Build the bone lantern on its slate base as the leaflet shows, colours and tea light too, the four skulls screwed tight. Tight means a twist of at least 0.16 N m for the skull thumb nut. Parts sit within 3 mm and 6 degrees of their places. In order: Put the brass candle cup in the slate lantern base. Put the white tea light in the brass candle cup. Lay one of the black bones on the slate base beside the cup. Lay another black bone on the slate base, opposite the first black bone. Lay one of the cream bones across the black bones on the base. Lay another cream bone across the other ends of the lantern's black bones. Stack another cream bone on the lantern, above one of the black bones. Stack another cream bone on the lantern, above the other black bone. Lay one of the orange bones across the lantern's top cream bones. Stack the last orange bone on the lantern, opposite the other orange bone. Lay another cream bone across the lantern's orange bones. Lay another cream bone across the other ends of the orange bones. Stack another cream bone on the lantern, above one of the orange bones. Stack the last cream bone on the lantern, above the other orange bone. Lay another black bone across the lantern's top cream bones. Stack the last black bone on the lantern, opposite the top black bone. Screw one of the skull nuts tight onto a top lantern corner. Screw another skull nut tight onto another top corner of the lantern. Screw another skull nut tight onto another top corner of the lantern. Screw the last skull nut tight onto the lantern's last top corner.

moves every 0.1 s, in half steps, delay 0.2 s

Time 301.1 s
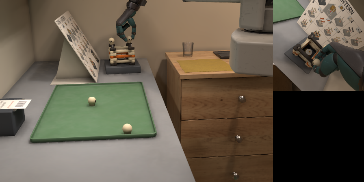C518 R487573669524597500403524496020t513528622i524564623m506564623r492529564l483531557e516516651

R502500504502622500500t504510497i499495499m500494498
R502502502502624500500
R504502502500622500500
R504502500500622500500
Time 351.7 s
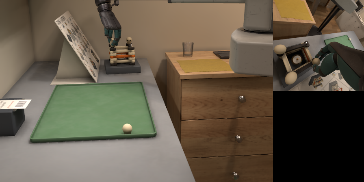C518 R469573645486597518560522423020t515530621i524566623m506565622r492528565l483531557e475516638

R498500500500550502500
R496500498498600502500
R494500500498620500500
R494500500498624500500
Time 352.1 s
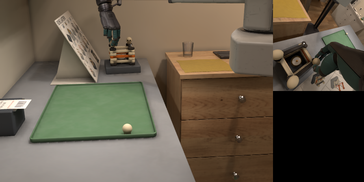C518 R469573645495597522521523405020t515530622i524566623m506565622r492528565l483531557e479516641

R496500502498624502500
R496500502498622502500i499495499m500497499r500501498
R496500502498624502500
R498500504498622502500
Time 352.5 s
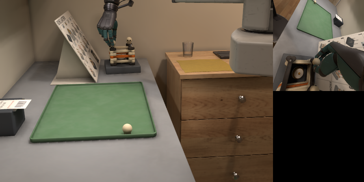C518 R469573645515597518438523425020t515529622i524566623m506565622r492529564l483531557e491516642

R498500504500622502500
R500500504500624502500
R500500504500622502500
R502500502500624500500
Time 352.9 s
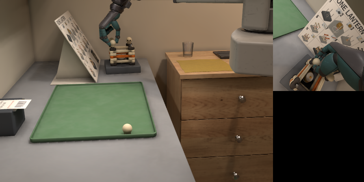C518 R469573645523597499403523502020t514530622i524566623m506565622r492529564l483531557e501516633

R502500502500622500500
R502500502502622500500
R504500500502622500500
R504500500500622500500
